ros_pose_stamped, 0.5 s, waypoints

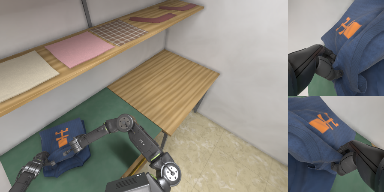R 578 55 846, -4 6 -100, 98 -20 -6, 12, tips 14 33 100, 17 57 104, 3 58 103, -11 58 102, -23 60 92. L 625 251 842, 8 4 -100, -98 20 -7, 22, tips 13 -23 104, 18 -57 105, 3 -58 105, -11 -52 102, -23 -53 92. Base. Camera 45 -16 1766, 49 -44 -75, -65 -76 2
right_pose: {position: {x: 0.5778, y: 0.0554, z: 0.8463}, orientation: {x: -0.774, y: -0.632, z: -0.001, w: 0.036}}
right_gripper: {position: 0.0120}
right_thumb: {thumb_x: 0.0138, thumb_y: 0.0330, thumb_z: 0.1002}
right_index: {index_x: 0.0173, index_y: 0.0570, index_z: 0.1039}
right_middle: {middle_x: 0.0032, middle_y: 0.0582, middle_z: 0.1035}
right_ring: {ring_x: -0.0109, ring_y: 0.0585, ring_z: 0.1024}
right_little: {little_x: -0.0230, little_y: 0.0603, little_z: 0.0917}
left_pose: {position: {x: 0.6246, y: 0.2511, z: 0.8418}, orientation: {x: -0.633, y: 0.773, z: -0.012, w: 0.043}}
left_gripper: {position: 0.0222}
left_thumb: {thumb_x: 0.0126, thumb_y: -0.0225, thumb_z: 0.1041}
left_index: {index_x: 0.0178, index_y: -0.0571, index_z: 0.1053}
left_middle: {middle_x: 0.0034, middle_y: -0.0575, middle_z: 0.1055}
left_ring: {ring_x: -0.0107, ring_y: -0.0521, ring_z: 0.1024}
left_little: {little_x: -0.0235, little_y: -0.0532, little_z: 0.0919}
base: {forward: 0.0000, left: 0.0000, turn_left: 0.000}

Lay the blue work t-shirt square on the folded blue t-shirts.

right_pose: {position: {x: 0.5822, y: 0.0562, z: 0.8437}, orientation: {x: -0.774, y: -0.633, z: -0.023, w: 0.007}}
right_gripper: {position: 0.0000}
right_thumb: {thumb_x: 0.0137, thumb_y: 0.0318, thumb_z: 0.1027}
right_index: {index_x: 0.0174, index_y: 0.0512, index_z: 0.1035}
right_middle: {middle_x: 0.0032, middle_y: 0.0552, middle_z: 0.1050}
right_ring: {ring_x: -0.0110, ring_y: 0.0514, ring_z: 0.1026}
right_little: {little_x: -0.0232, little_y: 0.0540, little_z: 0.0917}
left_pose: {position: {x: 0.6240, y: 0.2513, z: 0.8410}, orientation: {x: -0.634, y: 0.772, z: -0.012, w: 0.042}}
left_gripper: {position: 0.0218}
left_thumb: {thumb_x: 0.0128, thumb_y: -0.0216, thumb_z: 0.1040}
left_index: {index_x: 0.0179, index_y: -0.0548, index_z: 0.1054}
left_middle: {middle_x: 0.0034, middle_y: -0.0560, middle_z: 0.1055}
left_ring: {ring_x: -0.0107, ring_y: -0.0497, ring_z: 0.1024}
left_little: {little_x: -0.0234, little_y: -0.0531, little_z: 0.0919}
